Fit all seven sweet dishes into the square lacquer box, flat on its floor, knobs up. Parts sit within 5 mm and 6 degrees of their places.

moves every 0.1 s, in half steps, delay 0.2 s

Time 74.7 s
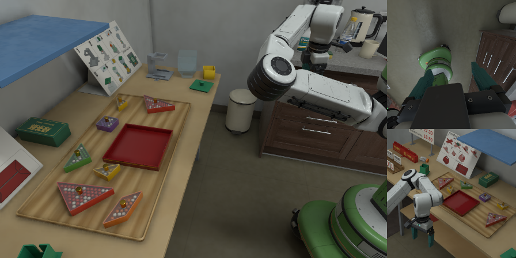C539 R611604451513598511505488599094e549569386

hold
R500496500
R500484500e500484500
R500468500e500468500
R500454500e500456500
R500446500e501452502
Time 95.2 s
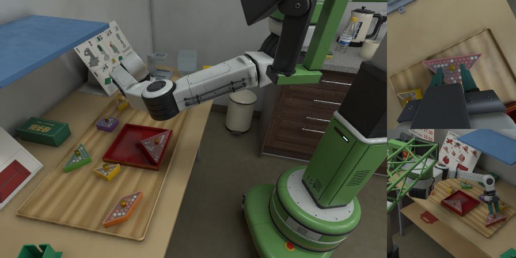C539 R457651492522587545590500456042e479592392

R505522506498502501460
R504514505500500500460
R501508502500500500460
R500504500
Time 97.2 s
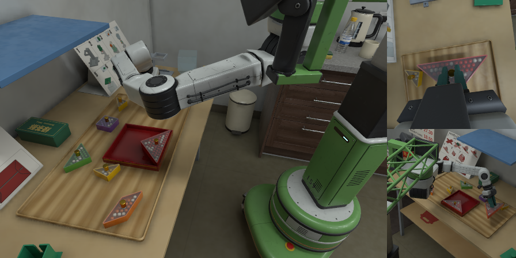C539 R455636485504587549600500491017e480582379

R492498466500460500500e513480463
R492498466500460500500e510476470
R491498464500460500500e512478469
R492498466500462500500e511482472
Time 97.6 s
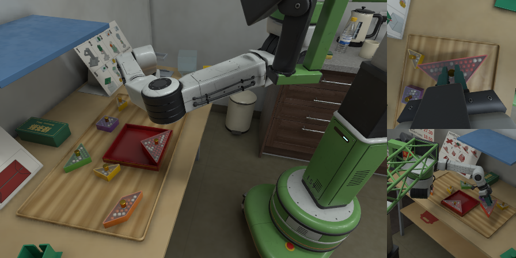C539 R453636478490587548598500520017e483578371

R493498463499462498500e511484474
R494498465499460498500e511486475
R493496463500460500500e510486480
R494496465500460500500e508488484
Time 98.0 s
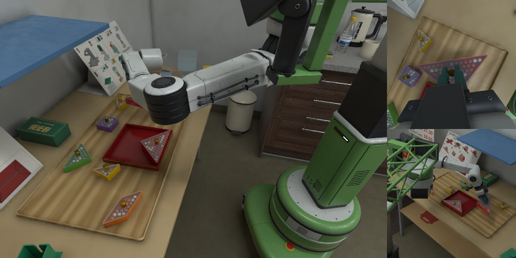C539 R452636470475587542586500551017e485575366

R493498463500460500500e510496483
R493498463500460500500e507496490
R494498462500460500500e507498490
R494498462500460500500e507502490
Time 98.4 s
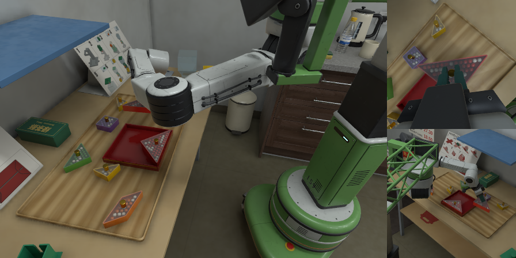C539 R450636463465587535570500571017e487573362

R494498462500460500500e505502494
R494498462500460500500e504500495
R494498462500460500500e503504498
R494498462500460500500e502500499
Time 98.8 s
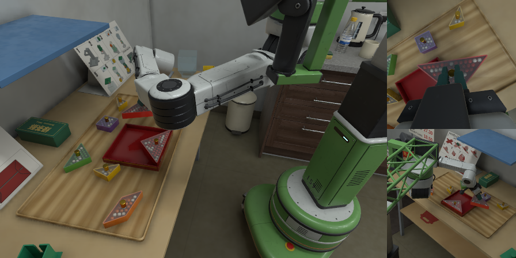C539 R449636455456587523546500589017e488574360

R496498464500460500500
R496498461500460500500
R498498464500462500500
R498498477500476500500
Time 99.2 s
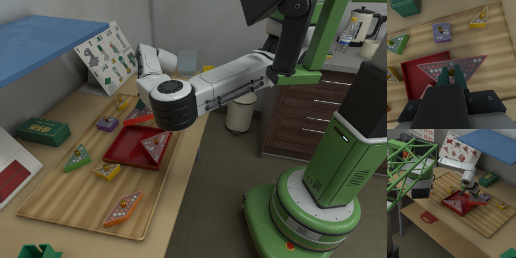C539 R448636447452587509518500598017e489575360

hold
hold
hold
R501498484500484500500
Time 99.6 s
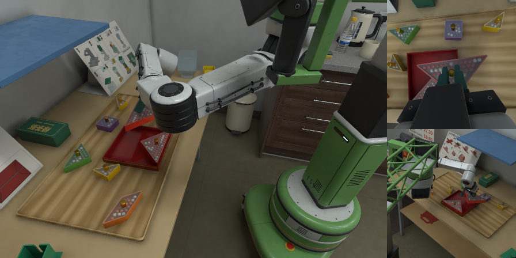C539 R447636444451587504508500600017e489575360

R499498468500466500500
R499498461500460500500e500504503
R497498462500460500500e498500504
R496496461498460501500e498502504
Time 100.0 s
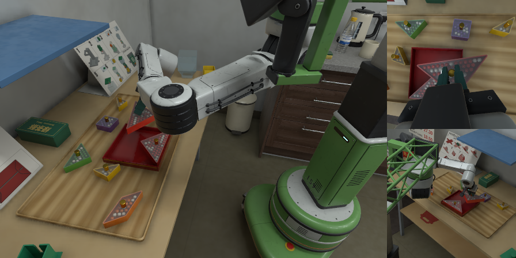C539 R447636438451587495489500599017e489577360

R497498462498460501500e498506501
R499498461500460500500e500506503
R500498463500460500500e500506500
R500498463500460500500e501510502
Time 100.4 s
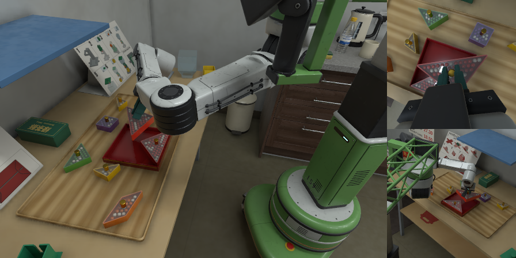C539 R446636429456587479457500590017e489578360

R500498463500460500500e500506503
R500498463500460500500e496482501
R500496463498460501500e489456506
R502498462498460501500e489446506
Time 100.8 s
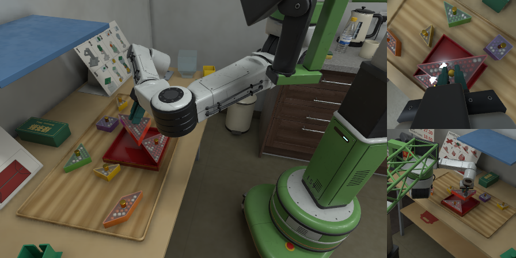C539 R446636421464587467432500574017e489578361

R503498463500460500500e492450503
R501498464502460499500e495464506
R501496464500460500500e497470502
R501498464500460500500e499478498
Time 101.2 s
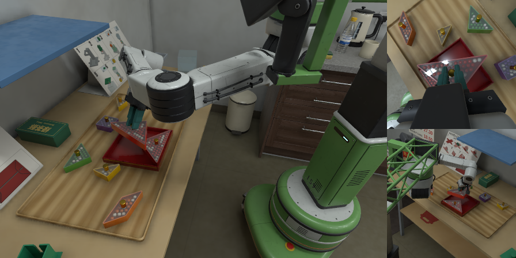C539 R446636414473587459416500554017e487568361

R501498464500462500500e500480497
R501506467500464500500e498482501
R501512472498468501500e497492500
R501528482498476501500e498514501
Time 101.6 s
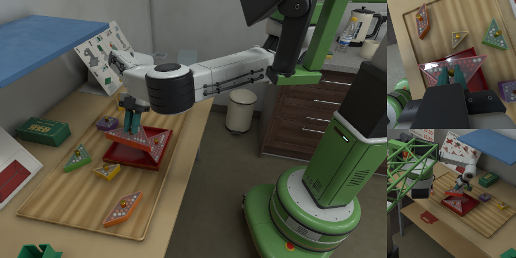C539 R447637406487587453403500525017e487564361

R502540489500486500500e500532503
R501536494500494500500e500526503
R500524497500498500500e500516503
R500510500e500506500
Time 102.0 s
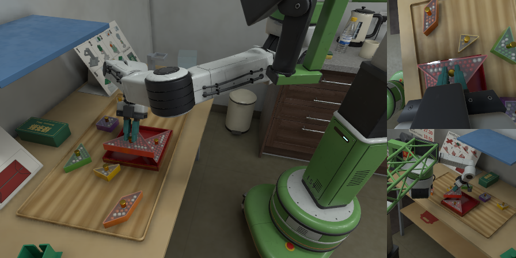C539 R447644404492587451401500516017e487568362

R501502502e500504500
Re500500500
hold
hold
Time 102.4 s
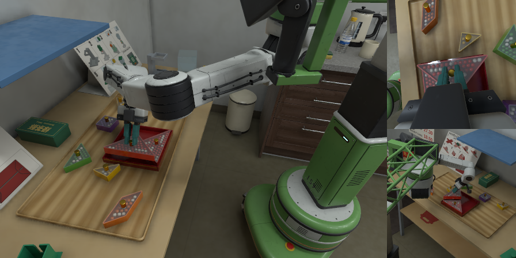C539 R447646404492587451401500516017e487569362

hold
hold
R500502500
R500506500
R500516500
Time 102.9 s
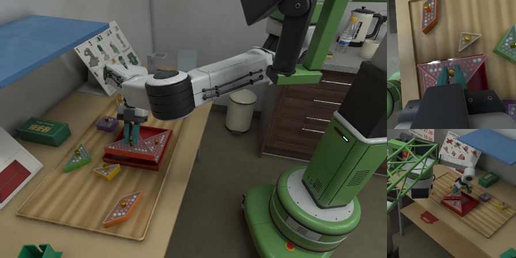C539 R447646404492587451401500516017e487569362

R500524500
R502528499
R503526500e500514503
R504520499e500510503
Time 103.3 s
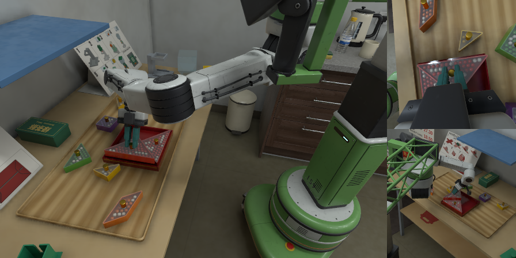C539 R447651403492587451401500516017e487572362

R503514498e500502500
R503508498
R502504499
hold
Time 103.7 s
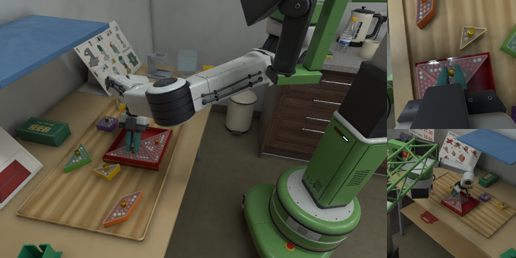C539 R447655403492587451401500516017e487574363

hold
hold
R500500500500500500514
hold
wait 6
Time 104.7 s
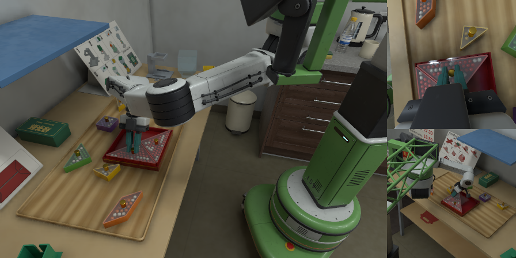C539 R447655403492587451401500516017e487574363

hold
hold
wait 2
Re503512498
Re511534492
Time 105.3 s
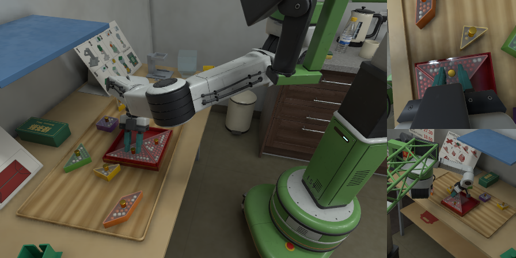C539 R447655403492587451401500516031e487574363

Re516548491
Re517552493
R501498502500500500511e516552495
R500484500e509522496
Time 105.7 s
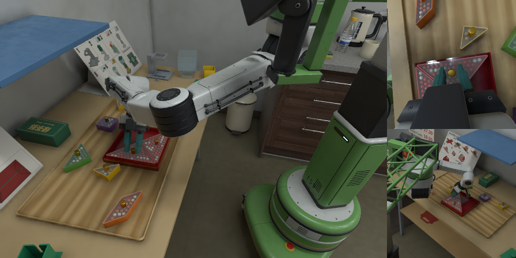C539 R447655403492587452401500516031e490583361

R500466500e499486496
R502446489498504501500e501462484
R504434475500510500500e512454469
R505444449500522500500e531452447
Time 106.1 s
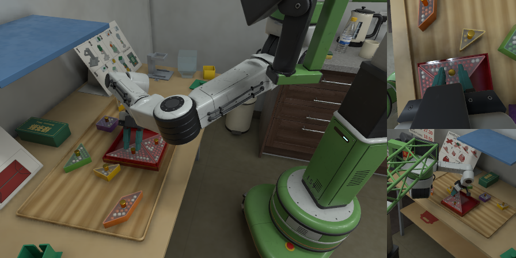C539 R448649402492587451401500517041e491582359

R507470428500530500500
R509490414499536498500
R509498414499536498500
R509502414498536501500e587502429
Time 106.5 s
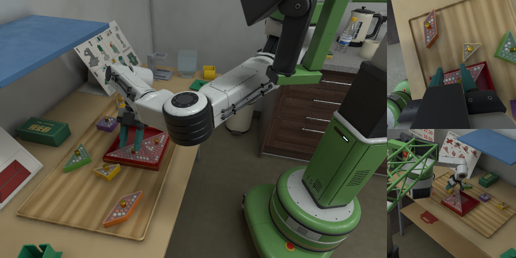C539 R449641389482587454407500536042e501574346

R509504414500538500500e597520433
R510502416500538500500e602520440
R510502416498536501500e601502445
R508504422500534503500e596512459
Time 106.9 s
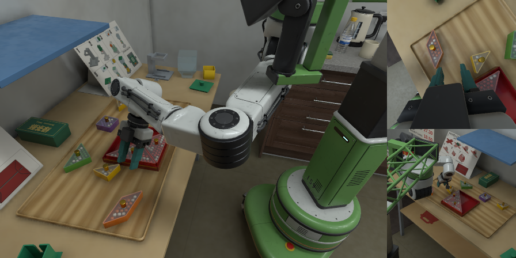C539 R451642371470587460420500560042e521576332

R508506430500530500500e591522468
R507510442500524500500
R506512454500520500500
R503516470500514500500
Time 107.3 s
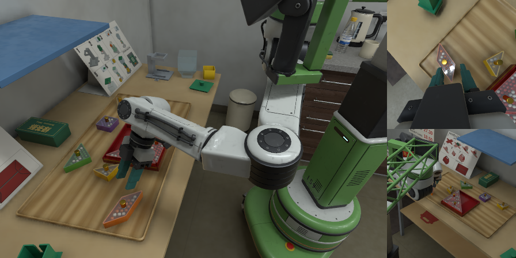C539 R452643356462587467435500576042e539579324

R502514486
R502510496500502500500
hold
R500500500
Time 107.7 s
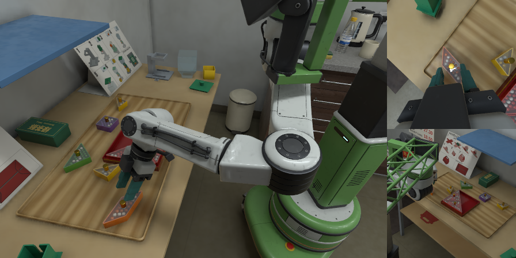C539 R453646352460587470440500580042e544579323

hold
hold
R496512498
R492526493
R488534491
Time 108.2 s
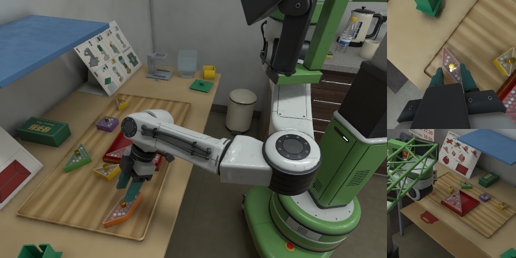C539 R452647351460587470440500580042e543580323

R488532491
R491530494
R494522495498500501460e497510502
R495514496498500501460e496502501
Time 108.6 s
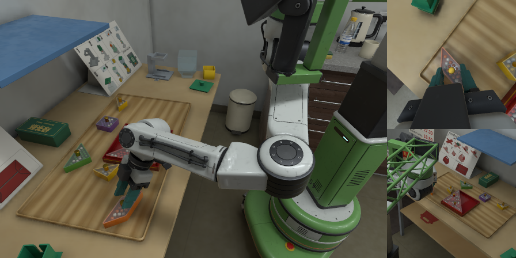C539 R450655349460587470440500580042e542585325

R498508497500500500460
hold
R500500500500500500463
hold
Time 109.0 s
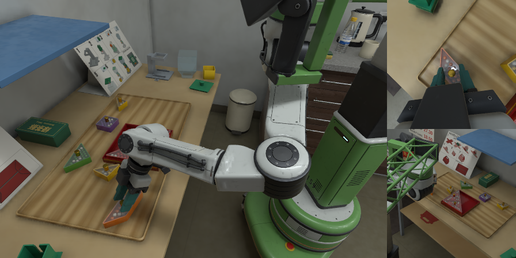C539 R449656349460586470440500580023e542585325

hold
hold
hold
R501478502
R500454503
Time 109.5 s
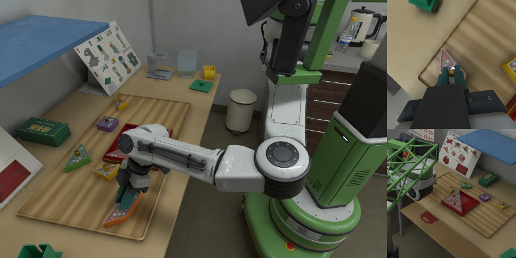C539 R449656349460586470440500580017e542585325

R498426507e497460492
R494414519500498500500e485448493
R487424549500496500500e460468507
R478448581500494500500e434496521
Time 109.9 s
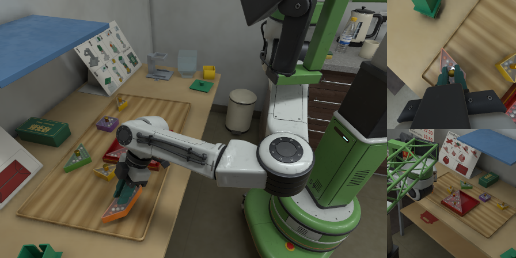C539 R449645350460586470440500580017e541578324

R472474600500492500500e413510534
R469490607500492500500e403512544
R471498609500492500500e402512552
R471500609500492500500e402512562
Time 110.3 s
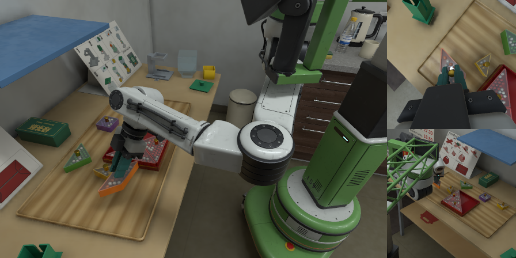C539 R444636367461586468436500577017e524578330

R471498609498492501500e405510567
R471498609498492501500e408508575
R471498609500492500500e415508580
R471500606501492502500e423510584
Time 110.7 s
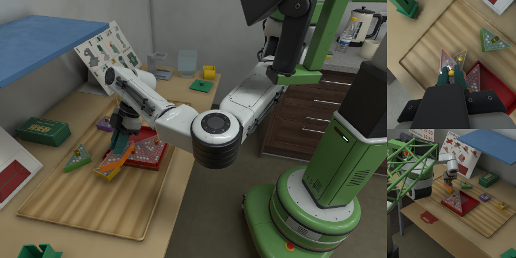C539 R437636393464586465431501573017e504580344

R472508597501492502500e434514583
R477520584500494500500e449518575
R485532558e468518554
R492540533500498500500
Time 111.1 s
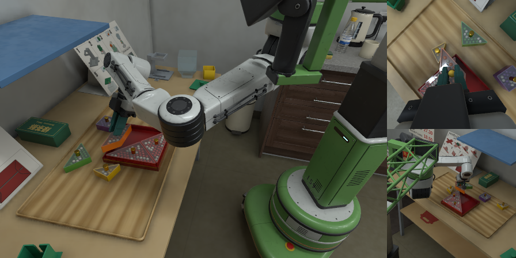C539 R432637411465586463427500569017e490583361

R497534512
R501520504
R502508499
hold
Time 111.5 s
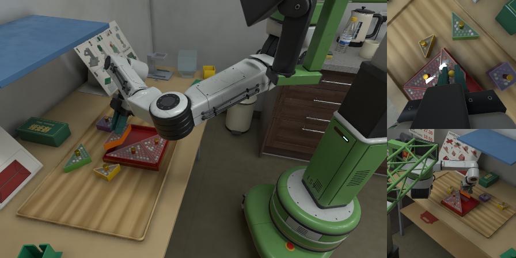C539 R430645418466586463426501568017e488587366

hold
R500498500
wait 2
R500502500
R500508500
R500518500
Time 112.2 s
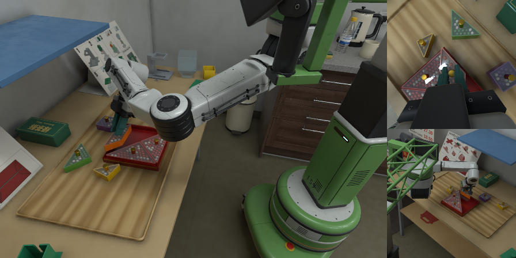C539 R430646418466586463426500568017e488587366

R500526500
R500528500
R502526499
R500522497e503506500
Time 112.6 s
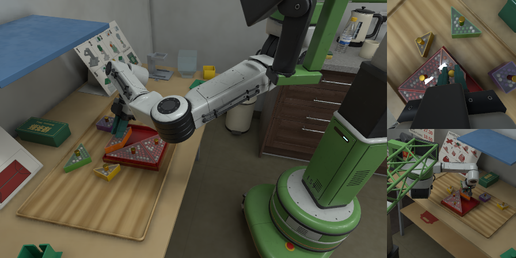C539 R430650418466586463426500568017e488590367

R498516497
R498508497
R500506500
hold
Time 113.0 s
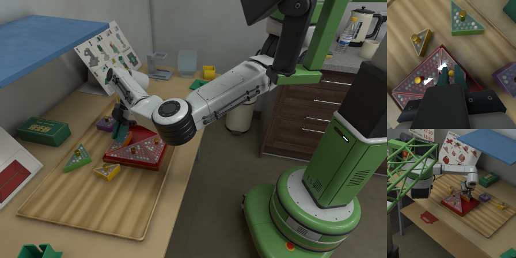C539 R430655417466586463426500568017e489591367

hold
hold
R500500500500500500514
hold
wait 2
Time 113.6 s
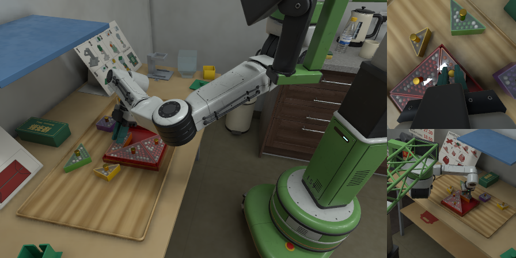C539 R430655417466586463426500568017e489592367

hold
hold
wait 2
R500478500500500500511
R500454497500502500500
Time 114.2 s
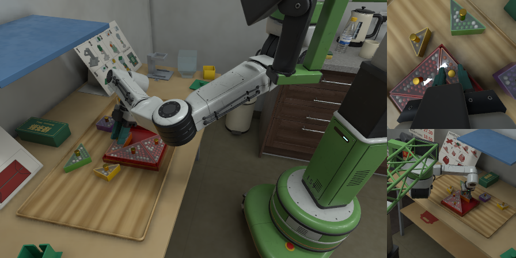C539 R430655417466586463426500568031e489592367

R500436480501506502500
R502436459500512500500e519456449
R501456427500522500500e542458425
R501482407502530499500
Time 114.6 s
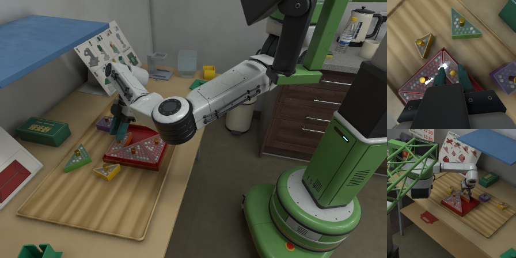C539 R430645414464586464429500570036e491586361

R502500402500530497500
R502506414500528497500
R502512432502522499500e558494447
R502516446502516499500
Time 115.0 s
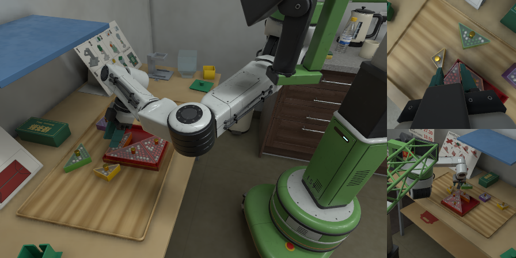C539 R430642396459587472444500583042e505582344

R502518469500510500500
R501516487500506500500
R500508497
hold
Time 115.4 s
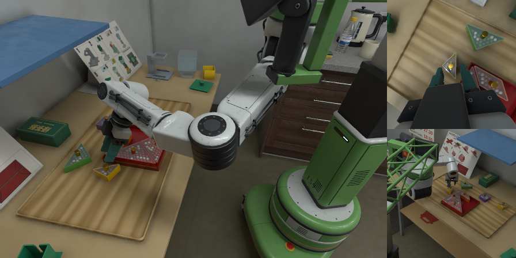C539 R430645386457587477454500589042e511583339

R500500500
hold
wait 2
R496512498
R491526494
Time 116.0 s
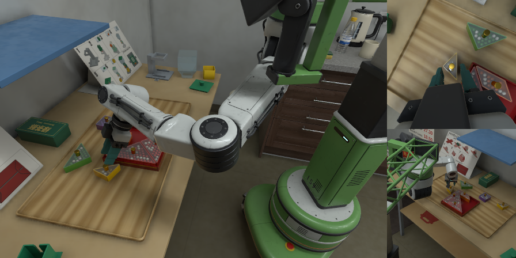C539 R430646386457587477454500589042e511583339

R488534494
R488532494
R491528494
R494522495500500500460
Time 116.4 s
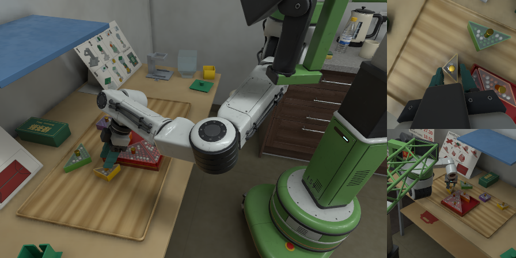C539 R428652385457587477454500589042e511587340

R496516498500500500460e498506504
R497510500500500500460e497500502
Re498500501
R500500500501500502465
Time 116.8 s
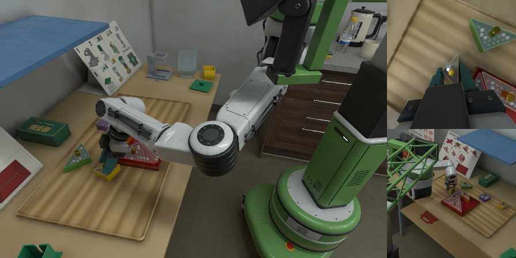C539 R427656384457587477454500589039e511588341

R500498500
hold
hold
hold
